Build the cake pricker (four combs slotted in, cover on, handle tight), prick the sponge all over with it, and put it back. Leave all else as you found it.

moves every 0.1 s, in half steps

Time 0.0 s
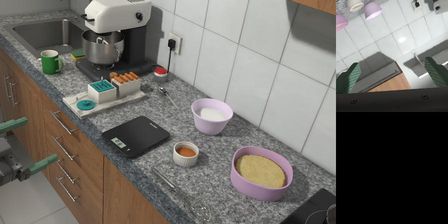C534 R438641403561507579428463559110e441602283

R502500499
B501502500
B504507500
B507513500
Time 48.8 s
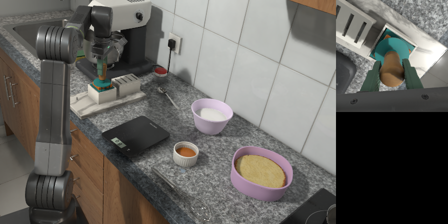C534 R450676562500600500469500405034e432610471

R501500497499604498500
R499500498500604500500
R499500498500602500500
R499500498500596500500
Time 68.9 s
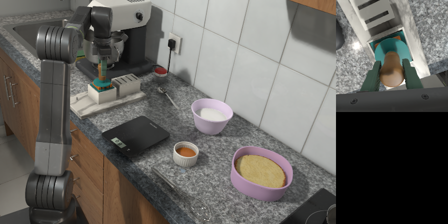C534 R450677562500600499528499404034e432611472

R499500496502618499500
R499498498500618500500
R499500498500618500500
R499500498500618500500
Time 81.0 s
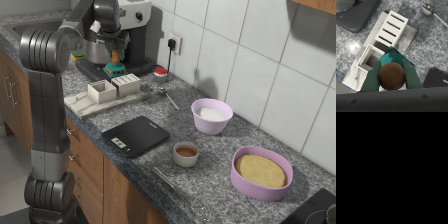C534 R468654553512590541596500471034e433603441

R591498436498522501500
R591498436499524498500
R591500436499524498500
R589498436500522500500
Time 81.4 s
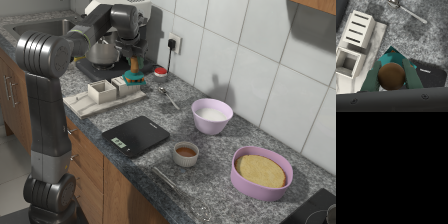C534 R488654540519591538589500455034e433602436

R590498438500522500500
R589498436499524498500
R589498436499524498500
R591498436500524500500
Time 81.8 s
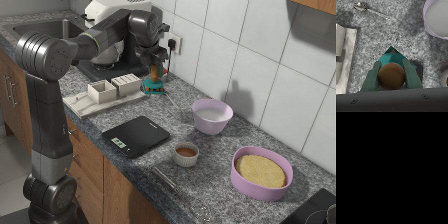C534 R508654526526590534580500440034e434602434

R592500438500524500500
R590500438498522501500
R589498436497522499500
R589498436499524498500
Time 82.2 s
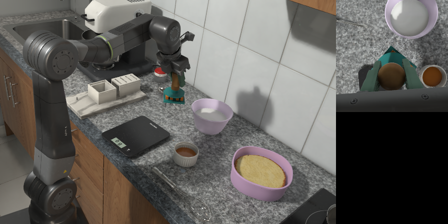C534 R525654514530591529570500429034e438602437

R590498438499524498500
R589498436500522500500
R589498436500522500500
R589498436499524498500
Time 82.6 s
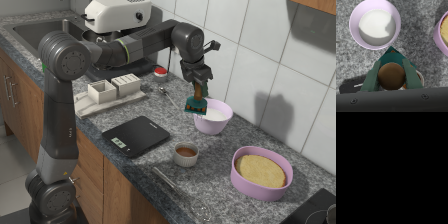C534 R547654498535591523555500416034e445604441

R588498439499524498500
R587498437500522500500
R587498437500522500500
R587498437499524498500
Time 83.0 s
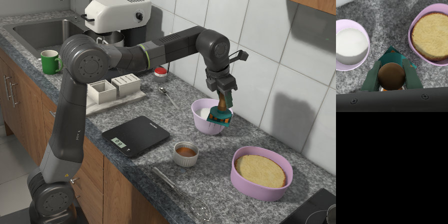C534 R567654484538591517540500408034e457606444

R587498437499524498500
R585500436499524498500
R581504439499522498500
R565518452500518500500
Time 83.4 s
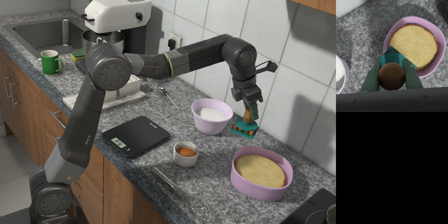C534 R587655471541591509522500403034e472612446

R546534465500512500500
R523538480499506498500
R506532492
R499516498
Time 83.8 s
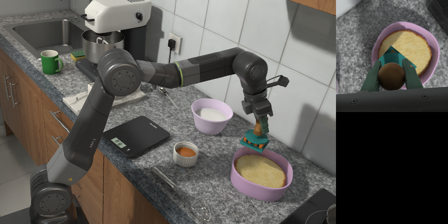C534 R594663466542591507517500401034e478614446

R498504501
hold
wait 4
R496496501
hold
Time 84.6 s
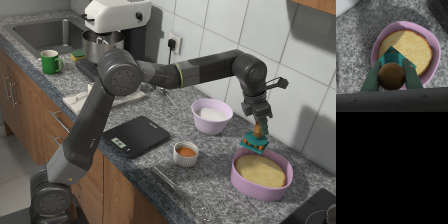C534 R594664466542591507517500401034e478614446

R496498501
hold
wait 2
R494504495501502502500
R491514492
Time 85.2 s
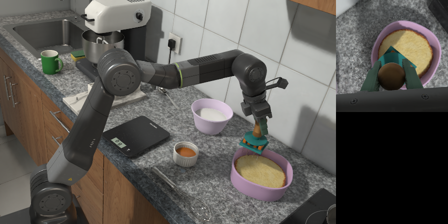C534 R593664466541591507516500401034e478614446

R492526494
R495538497
R497554499
R497564499
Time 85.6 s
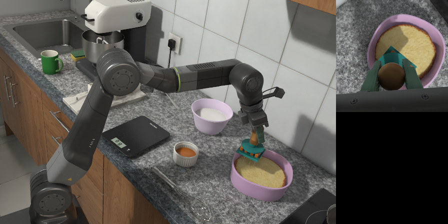C534 R593673465541591507516500401034e477614446

R497544499
R496510499
R496468499
R497442497
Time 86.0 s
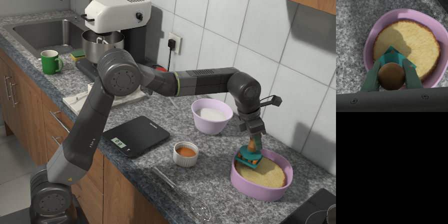C534 R592679465541591507516500401034e477614446

R495446477
R492470454
R491492451
R492510461
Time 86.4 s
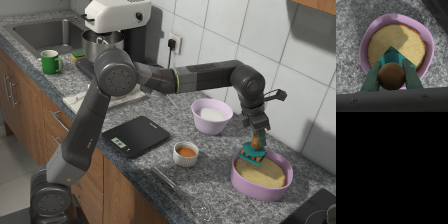C534 R591670457541591507516500401034e475612442

R495536478
R496554493
R496542501
R496510501
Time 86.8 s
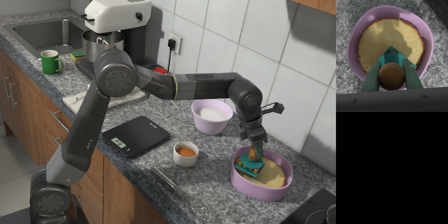C534 R591679454541591507516500401034e475612442

R496470499
R499442496
R506444479
R513468462
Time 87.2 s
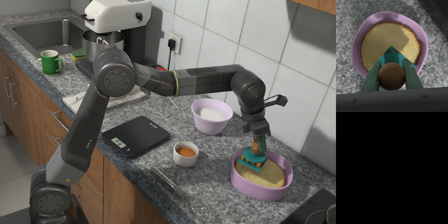C534 R592671453541591507516500401034e475612441

R515494460
R513510467
R505536482
R498554494
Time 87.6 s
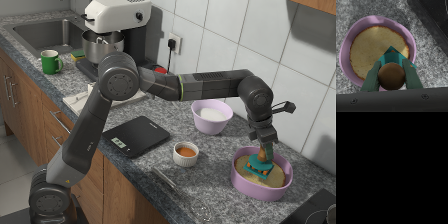C534 R595674445541591507516500401034e478613439

R496542501
R496510501
R498470501
R502442499
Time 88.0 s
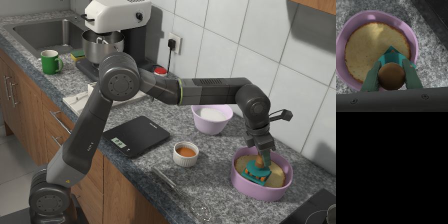C534 R595677446541591507516500401034e478613439

R518446498
R537468499500500500500
R542494499
R534510500
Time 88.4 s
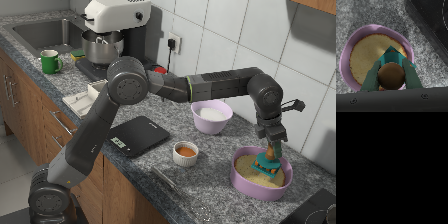C534 R602670445540591507516500401034e485617440

R516536499
R504554499
R498540501
R496510501
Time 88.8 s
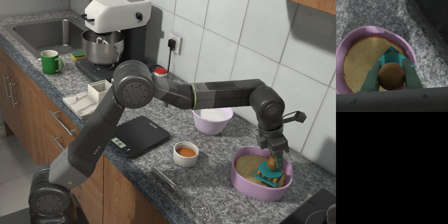C534 R604679445541591507516500401034e488619440

R496470501
R501442502
R518446511
R536468522
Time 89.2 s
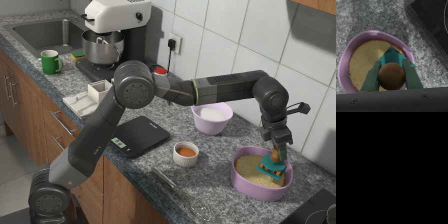C534 R606671446541591507516500401034e489620441

R541494525
R532510521
R516534512
R503554503
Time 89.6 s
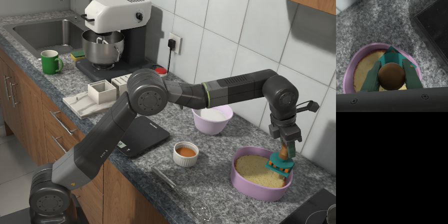C534 R614674450541591506516500401034e497626443

R496540499
R496510499
R496468499
R497442503
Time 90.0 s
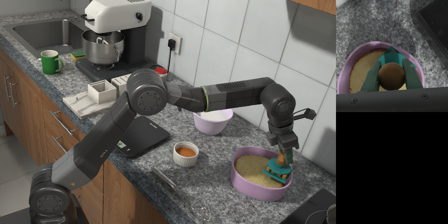C534 R614677450541591507516500401034e497625443

R501444525
R504468547
R505494551
R502512541500500500500
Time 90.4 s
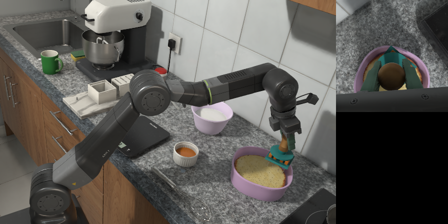C534 R615670458541591506516500401034e499628447

R498536521
R498554507
R497540499
R497510499
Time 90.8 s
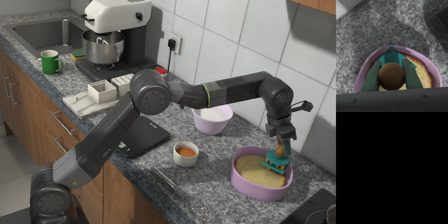C534 R615679461541591507516500401034e499628448

R496470499
R495442504
R488444521
R482468537
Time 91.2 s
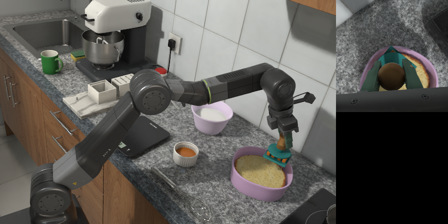C534 R614671463540591507516500401034e499628449

R482492541
R484510535
R489536518
R495554506
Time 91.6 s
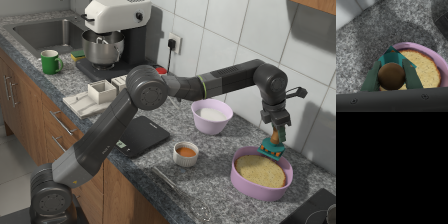C534 R611674470541591506516500401034e496627452

R498540501
hold
R496470499
R494442500
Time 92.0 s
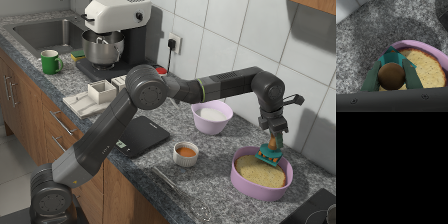C534 R611677470540591506516500401034e496627452

R475444500
R458468501
R466484500
hold
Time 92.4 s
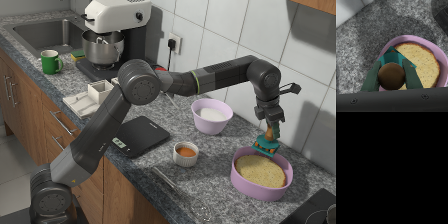C534 R606669470541591507516500401034e490622451

hold
hold
hold
R481502500
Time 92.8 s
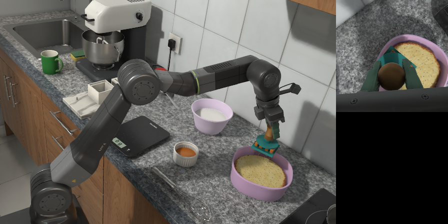C534 R606669470541591506516500401034e491622451

R471514501
R477536501
R490554501
R496542501
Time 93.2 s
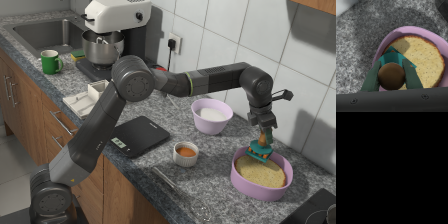C534 R602676470541591506516500401034e487620450

R498510501
R498468501
R498442494
R499446471
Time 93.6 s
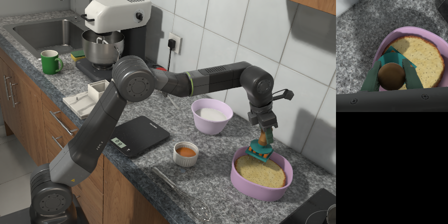C534 R602673470540591506516500401034e487620450

R502468447
R503492442
R502510453
R500536473
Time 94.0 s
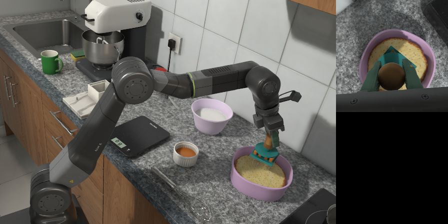C534 R603671459540591507516500401034e487619445

R498554492
R496542501
R496510501
R497470499
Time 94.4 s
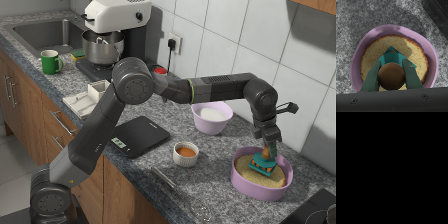C534 R603679458541591506516500401034e487619445

R498442501
R496440501
R496458501
R498478501
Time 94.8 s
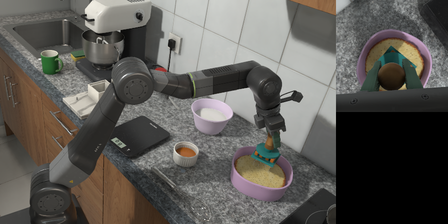C534 R603669458541591506516500401034e487619445

hold
hold
hold
R497478499
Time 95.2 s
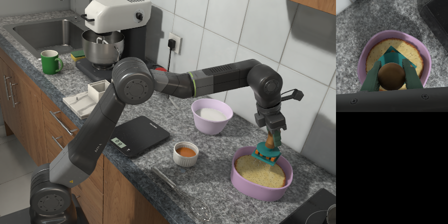C534 R603668458540591506516500401034e487619445

R496458499
R485444507
R474440517500496500500
R452452534500488500500
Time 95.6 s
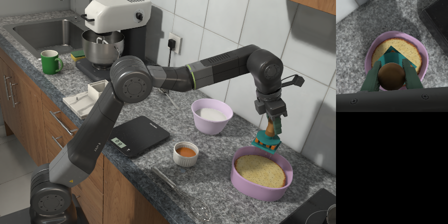C534 R599656460540591507518500402034e486618445

R433472548500482500500
R419486557500480500500
R412494561500478500500
R409498564500478500500
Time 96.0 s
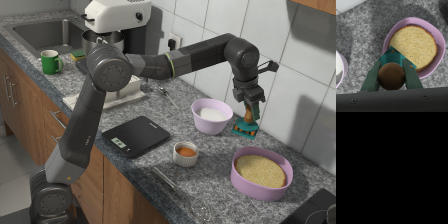C534 R584654471539591513532500405034e471611445

R407498565500478500500
R408498562500478500500
R408498562500478500500
R408498562501478502500
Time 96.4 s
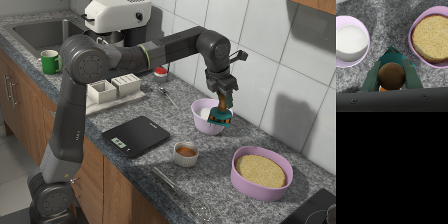C534 R565654485537591519547499412034e456606443

R408496562501478502500
R410496562500478500500
R408496562502478499500
R408496562503478501500
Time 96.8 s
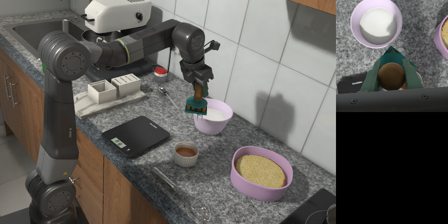C534 R545654500533591525561499421034e444603440

R410496562501476502500
R410498562500476500500
R408498562500478500500
R408498562500478500500
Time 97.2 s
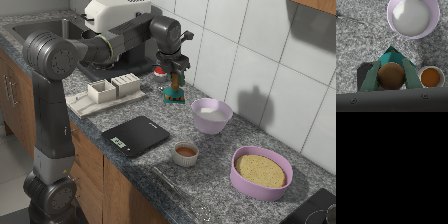C534 R522654515528591531575499434034e437602436

R410498562501478502500
R410498562501478502500
R410498562500478500500
R410498562502478499500
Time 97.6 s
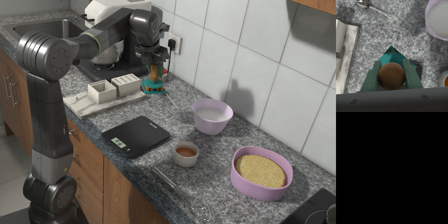C534 R502654529522591535585499447034e434602435

R410496562503478501500
R410496562501478502500
R411498564500478500500
R411498564500478500500
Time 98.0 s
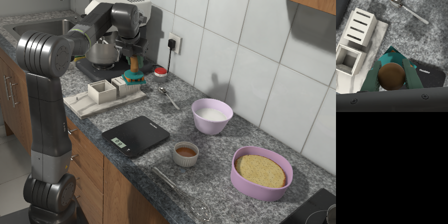C534 R483654543516591538593499462034e433602437

R410498562501478502500
R410498562501476502500
R410498562503476501500
R414500559502478499500
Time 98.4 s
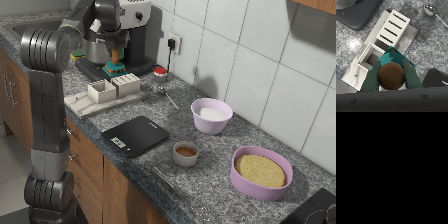C534 R465654555510591540597500477034e433603443

R421504554500480500500
R438520543501484502500
R458538528501490502500
R479542513
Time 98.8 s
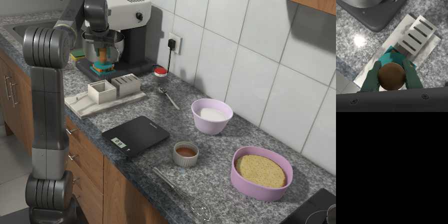C534 R450660566505591541599500489034e431604450

R493536504500498500500
R499518498
R501504497
hold
R501498497
hold
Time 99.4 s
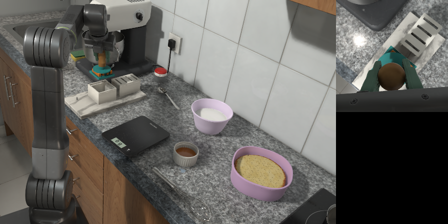C534 R450664566505591541599500490034e431604451

hold
R503498495
R505498494
hold
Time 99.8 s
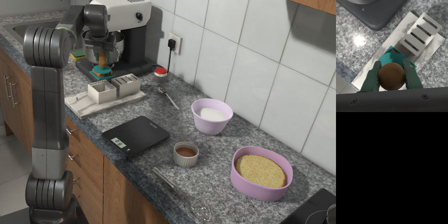C534 R450664566505591541599500489034e431604451

hold
hold
R501510496
R501526496
R501540496
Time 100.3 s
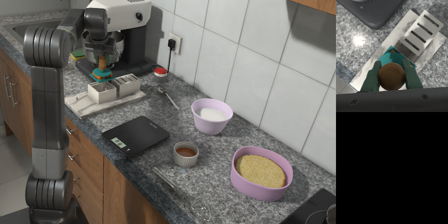C534 R450668566505591541599500489034e431604451

R501548497
R499542498
R499530498
R501522496
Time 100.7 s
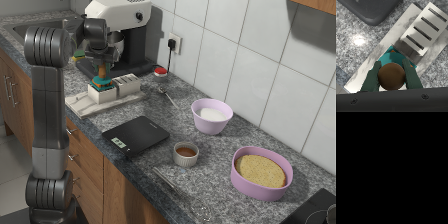C534 R450677566505591541599500489034e431604452

R501516497500500500531
R501510497
R501504497
hold
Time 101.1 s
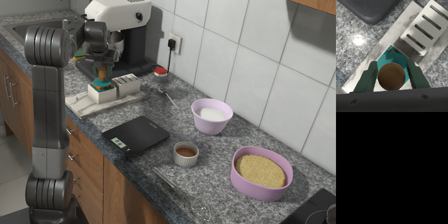C534 R450679566505591541599500489059e431605453

hold
R499500498
hold
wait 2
R501486491
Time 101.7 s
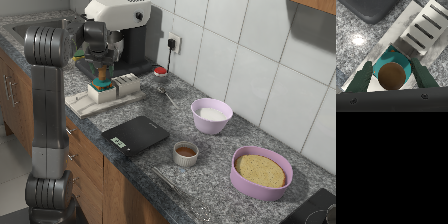C534 R450679566505591541599500489065e431605453

R500470485
R499452477
R497438471500500500515
R497424471
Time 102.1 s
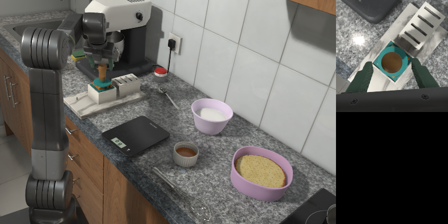C534 R450668561505591541599500489065e431603447

R499418475
R499422484
R498430488
R500448492
